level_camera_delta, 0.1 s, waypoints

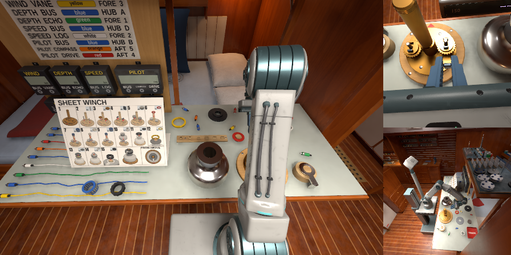R 250 488 439, 1 71 -70, -100 -1 -2, 13. Base. Head -1 47. Camera 647, 0 73 68, 100 0 0

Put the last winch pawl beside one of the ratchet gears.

R589468463500501499496 B500500499
